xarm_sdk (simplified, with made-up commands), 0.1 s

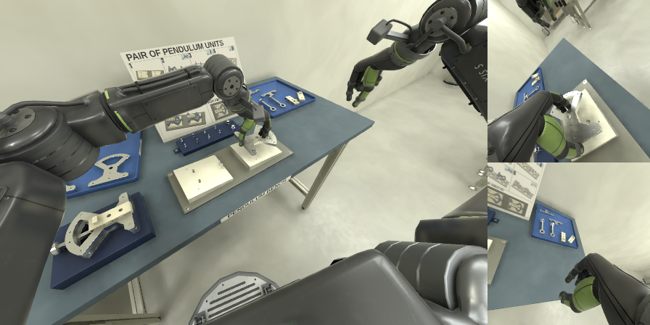R 424 -480 182, 0 0 -100, 97 -26 0, 9, tips 15 30 125, 15 63 125, 6 43 74, -10 40 66, -22 39 59. L 469 -188 81, 10 10 -99, -28 96 7, 67, tips 15 -5 124, 24 -87 126, 7 -87 125, -10 -43 56, -22 -42 51. Base. Camera 97 -29 407, 64 -22 -74, -33 -94 0
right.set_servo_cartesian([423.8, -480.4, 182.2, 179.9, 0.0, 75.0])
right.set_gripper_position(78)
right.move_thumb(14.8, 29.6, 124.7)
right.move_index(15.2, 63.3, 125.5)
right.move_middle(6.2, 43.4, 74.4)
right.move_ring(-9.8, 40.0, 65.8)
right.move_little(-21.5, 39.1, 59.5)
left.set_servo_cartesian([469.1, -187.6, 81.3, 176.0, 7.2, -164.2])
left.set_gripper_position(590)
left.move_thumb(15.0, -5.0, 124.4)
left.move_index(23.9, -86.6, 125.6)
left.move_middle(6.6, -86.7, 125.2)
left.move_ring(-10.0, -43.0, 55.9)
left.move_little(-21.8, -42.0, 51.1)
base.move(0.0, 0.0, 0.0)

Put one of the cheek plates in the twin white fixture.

right.set_servo_cartesian([423.2, -481.2, 182.0, 179.9, 0.0, 74.9])
right.set_gripper_position(73)
right.move_thumb(15.4, 30.4, 123.8)
right.move_index(14.8, 63.6, 125.8)
right.move_middle(6.1, 43.4, 74.5)
right.move_ring(-9.7, 40.2, 66.4)
right.move_little(-21.4, 39.4, 59.1)
left.set_servo_cartesian([469.3, -187.6, 79.1, 176.2, 7.3, -164.1])
left.set_gripper_position(459)
left.move_thumb(15.9, -23.3, 123.4)
left.move_index(22.7, -77.7, 125.5)
left.move_middle(6.3, -77.8, 124.1)
left.move_ring(-10.1, -43.2, 55.7)
left.move_little(-21.3, -41.6, 51.4)
base.move(0.2, -0.2, 0.0)
